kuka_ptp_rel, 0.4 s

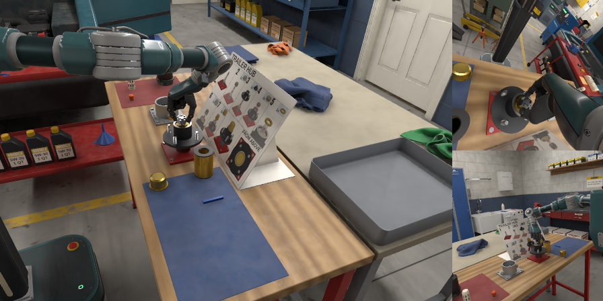R joints 90 33 -108 58 -48 94 58, 557 -171 129, 0 1 -100, -80 59 1, 15, tips 14 26 124, 15 67 126, 7 45 63, -10 43 56, -22 41 51. Torso joints 712. Base. Camera 237 -1024 633, 41 72 -57, 88 -47 4

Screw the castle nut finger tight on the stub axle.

PTP_REL {A1 1.80, A2 -8.73, A3 -4.30, A4 -0.54, A5 -15.32, A6 12.33, A7 -36.09}
GRIP(24.6)
SET_thumb({thumb_x 0.1, thumb_y -4.7, thumb_z 0.0})
SET_index({index_x -0.1, index_y 7.5, index_z -0.9})
SET_middle({middle_x -1.0, middle_y -0.3, middle_z 7.4})
SET_ring({ring_x 0.2, ring_y -2.8, ring_z 5.6})
SET_little({little_x -0.2, little_y -1.1, little_z 5.0})
